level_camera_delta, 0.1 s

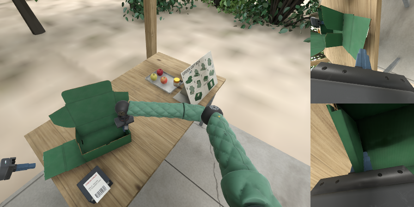R -208 815 505, -9 100 -4, -86 -10 -50, 9. L -649 758 251, 64 68 37, -59 74 -34, 0. Base. Camera 843, -1 74 67, 100 1 0

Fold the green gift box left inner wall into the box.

R501503500499501501491 L496539498500500499500 B500500500
